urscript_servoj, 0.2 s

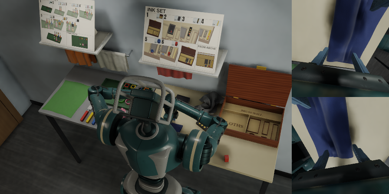R joints 57 6 -77 94 61 -100 -9, 364 48 53, -7 0 -100, 100 -1 -7, 74. L joints 73 49 -95 116 76 -80 -21, 364 177 52, -7 -1 -100, -100 0 7, 74. Torso joints 430. Base. Camera -568 -419 1512, 56 36 -75, 39 -91 -15
servoj([0.9937, 0.1087, -1.3355, 1.6328, 1.0681, -1.7511, -0.1489]) # right
rq_move(83) # right
servoj([1.2794, 0.8489, -1.6573, 2.0326, 1.3256, -1.4048, -0.3592]) # left
rq_move(83) # left
set_torso([0.430])
set_base([0.000, 0.000, 0.0000])

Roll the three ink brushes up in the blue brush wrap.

servoj([0.9979, 0.0869, -1.3031, 1.5086, 1.1409, -1.7507, -0.2398]) # right
servoj([1.2774, 0.7936, -1.6444, 1.8990, 1.4306, -1.4366, -0.4521]) # left
set_base([0.000, 0.000, 0.0001])
